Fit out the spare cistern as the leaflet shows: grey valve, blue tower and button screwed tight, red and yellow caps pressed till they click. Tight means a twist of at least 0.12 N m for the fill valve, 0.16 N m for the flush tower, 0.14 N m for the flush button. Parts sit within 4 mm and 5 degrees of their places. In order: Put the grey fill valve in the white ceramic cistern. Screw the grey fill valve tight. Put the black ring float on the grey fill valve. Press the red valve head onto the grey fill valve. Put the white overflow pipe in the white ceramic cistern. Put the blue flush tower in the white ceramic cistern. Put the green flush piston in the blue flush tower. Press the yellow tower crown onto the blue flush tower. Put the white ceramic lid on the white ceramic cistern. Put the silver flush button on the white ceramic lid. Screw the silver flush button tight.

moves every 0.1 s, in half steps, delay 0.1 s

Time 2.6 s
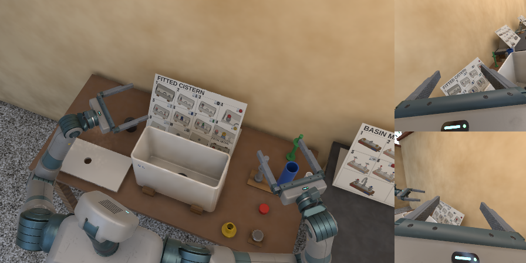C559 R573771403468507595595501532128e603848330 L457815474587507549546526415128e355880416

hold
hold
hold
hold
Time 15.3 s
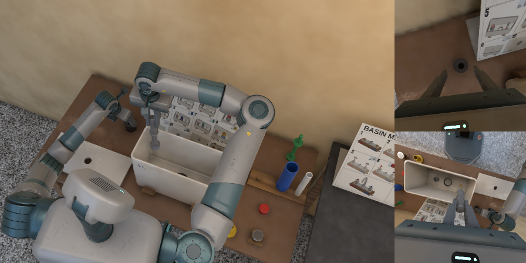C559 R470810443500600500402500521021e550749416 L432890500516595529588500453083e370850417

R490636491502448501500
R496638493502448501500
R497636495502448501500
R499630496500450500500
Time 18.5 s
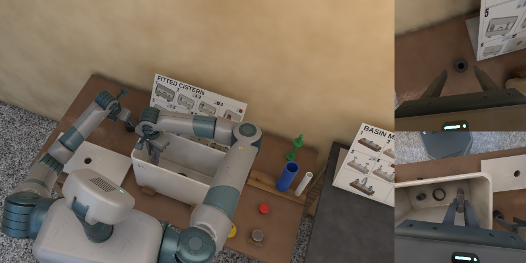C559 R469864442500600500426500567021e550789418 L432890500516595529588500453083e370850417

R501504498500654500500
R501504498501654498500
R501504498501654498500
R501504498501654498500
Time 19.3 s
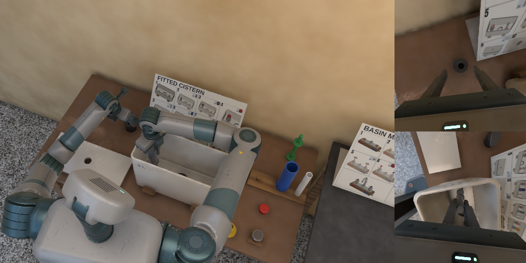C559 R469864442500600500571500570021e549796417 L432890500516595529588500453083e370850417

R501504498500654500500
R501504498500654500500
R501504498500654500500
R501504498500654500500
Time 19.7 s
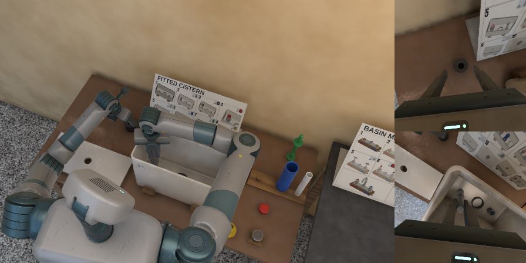C559 R468864442500600500600500496021e549801416 L432890500516595529588500453083e370850417

R501504498500656500500
R501504498500656500500
R501504498500654500500e490536491
R501504498500640500500
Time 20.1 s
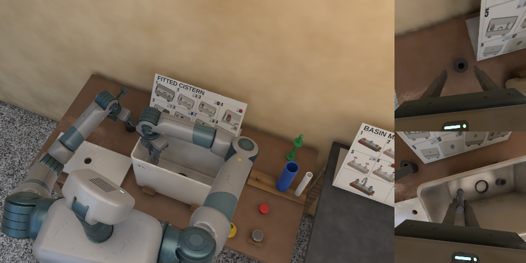C559 R468864442500600500565500424021e548807415 L432890500516595529588500453083e370850417

R501504498500564500500
R501504498500476500512
R501504498498402499500
R501504498498366499500
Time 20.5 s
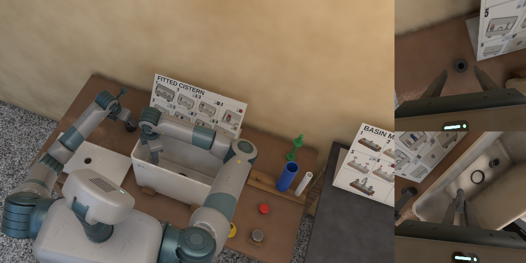C559 R468864442500600500540500408033e547810414 L432890500516595529588500453083e370850417

R502498499500354500500
R501496496499350502500
R501496496499348502500
R501496498499348502500
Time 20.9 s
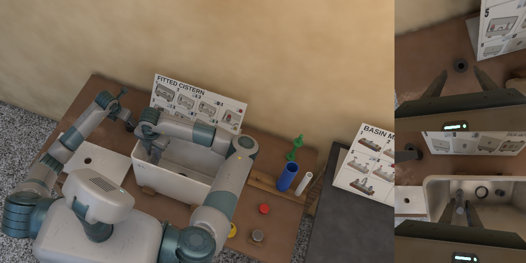C559 R469865442501600500592499462033e548805415 L432890500516595529588500453083e370850417

R501498498500348500500
R501498498500348500500
R501498496500348500500
R501498498499348502500
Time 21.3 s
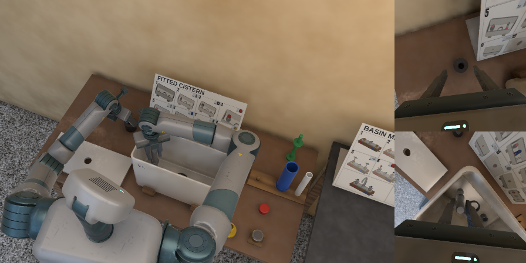C559 R469865442501600500591499541033e549800417 L432890500515595529588500453083e370850417

R501498498499348502500
R501498498499348502500
R501498498500348500500
R501498498500348500500
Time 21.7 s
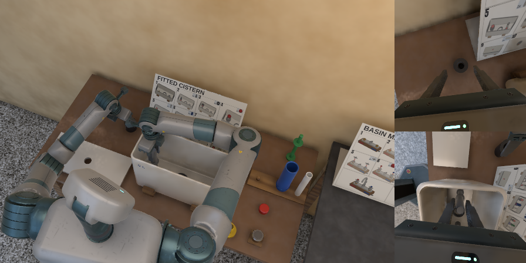C559 R469865442501600500533500595033e549795417 L432890500516595529588500453083e370850417

R501498498500348500500
R501498498500348500500
R501500498500348500500
R501498498500348500500
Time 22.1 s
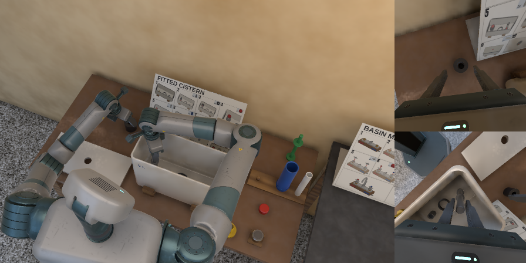C559 R469865442501600500454500589033e550792418 L432890500516595529588500453083e370850417

R501498498500348500500
R501498496498348499500
R501498498500348500500
R501498498500348500500
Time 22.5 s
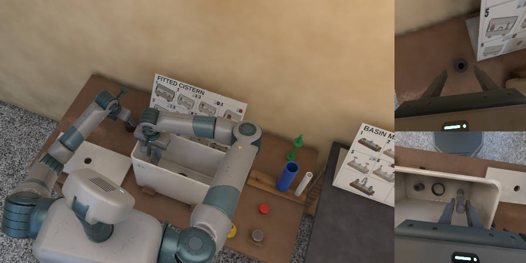C559 R469865442500600500404500527033e550788419 L432890500516595529588500453083e370850417

R501498498500348500500e499476504
R501498498500348500500
R501498498500348500500
R501498498500356500500
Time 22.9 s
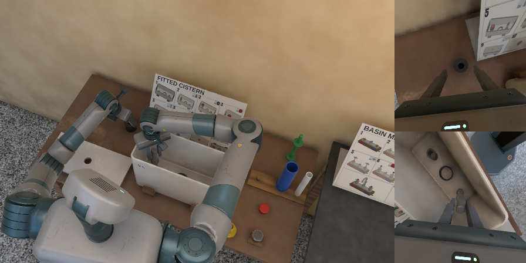C559 R469865442500600500414500449033e549785419 L432890500516595529588500453083e370850417

R499498498500394500500
R501498498500438500500
hold
hold
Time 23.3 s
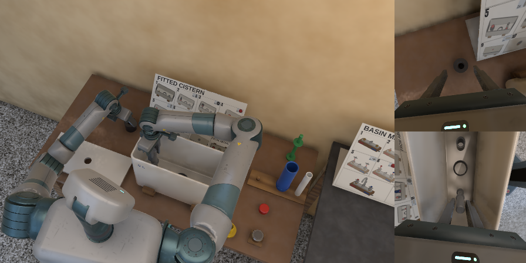C559 R468865442500600500454500411033e549782420 L432890500516595529588500453083e370850417

hold
hold
R501498496500544500476
R501498496500590500500
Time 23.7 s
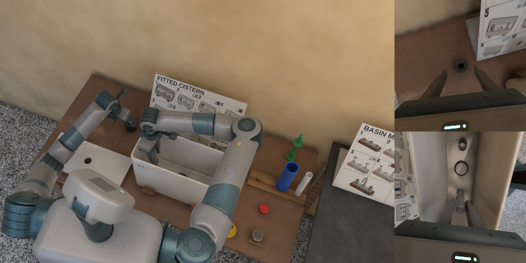C559 R469865442500600500455500410030e549782420 L432890500516595529588500453083e370850417

R501498496500628500500
R503498497500644500500
R501498496500650500500
R501498496500652500500
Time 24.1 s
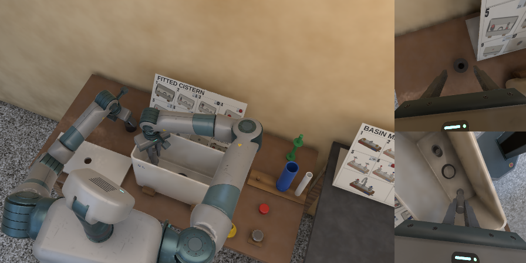C559 R469865442500600500411500455021e550784419 L432890500516595529588500453083e370850417

R501498496500652500500
R503498497500652500500e499518498
R503498497500652500500
R503498497500652500500
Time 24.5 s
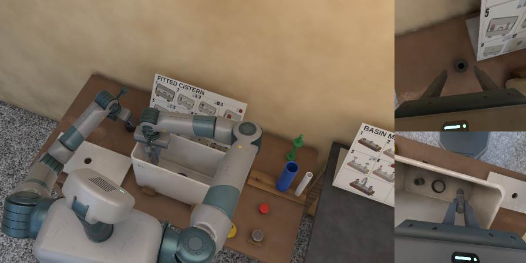C559 R469865442500600500406500534021e550788419 L432890500516595529588500453083e370850417

R503498497500652500500
R503498497500652500500
R503498497500652500500
R503498497500652500500
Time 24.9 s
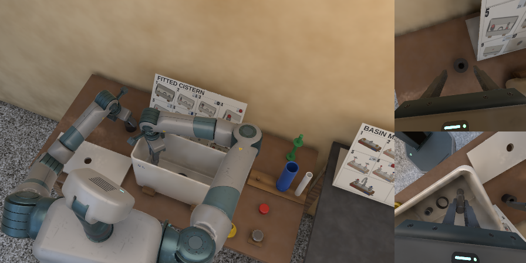C559 R469865442500600500460500591021e550791418 L432890500516595529588500453083e370850417

R503498497500652500500
R503498497500654500500
R503498497500654500500e497520497
R503498497500652500500
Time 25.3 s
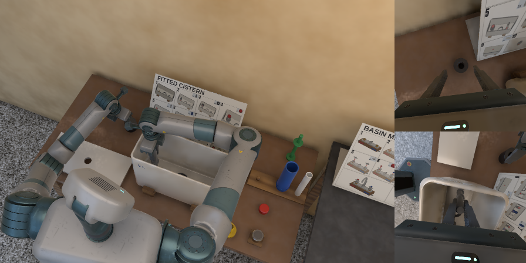C559 R469865442500600500539500592021e550795417 L432890500516595529588500453083e370850417

R503498497500652500500
R503498497500652500500
R503498497500652500500
R503498497500652500500
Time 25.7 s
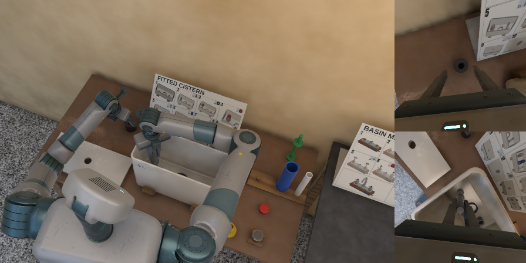C559 R469865442500600500594500535021e550799416 L432890500516595529588500453083e370850417

R503498497500652500500
R501498496500652500500
R501498496500652500500
R501498496500652500500
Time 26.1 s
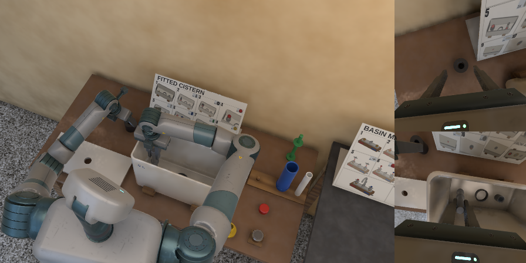C559 R469865442500600500590500456021e549804415 L432890500516595529588500453083e370850417

R501498496500652500500
R501498496500638500500
R503498497500562500500
R503498497500474500512
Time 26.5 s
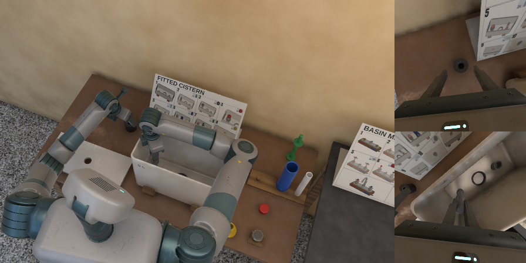C559 R469865442500600500533500405021e548810414 L432890500516595529588500453083e370850417

R503498497500402500500
R501498496500364500500
R501498498500352500500
R500498500500348500500
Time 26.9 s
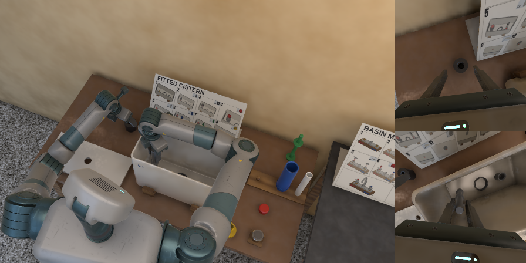C559 R469865442500600500570500429033e548808414 L432890500515595529588500453083e370850417

R501498498500348500500
R501496498500348500500
R501498498500348500500
R501498498500348500500
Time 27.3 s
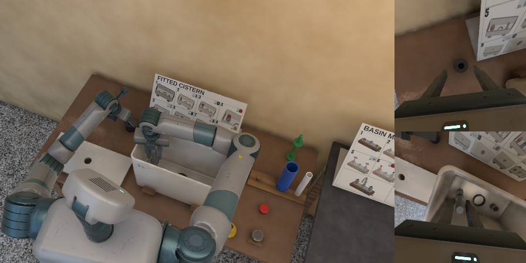C559 R469865442501600500600499502033e549803416 L432890500516595529588500453083e370850417

R501498498500348500500
R501498498500348500500
R501498498500348500500
R501498498500348500500
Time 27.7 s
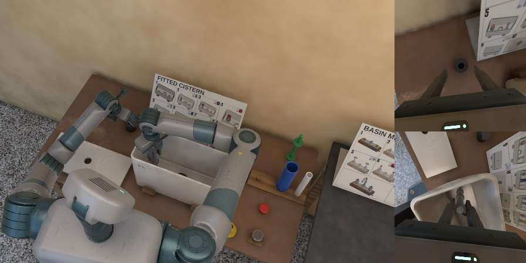C559 R469865442501600500567499574033e549798417 L432890500516595529588500453083e370850417

R501498498500348500500
R501498498498348499500
R501498498498348499500
R501498498500348500500
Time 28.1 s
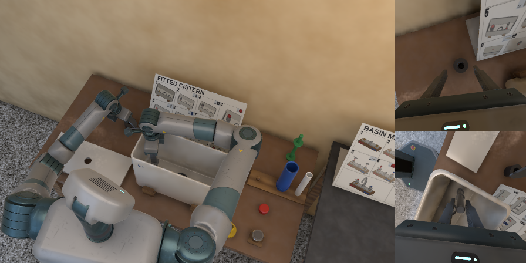C559 R469865442501600501492499600033e550794418 L432890500516595529588500453083e370850417

R501498496500348500500
R501498498500348500500
R499498498500350500500e501472504
R499498498498348499500
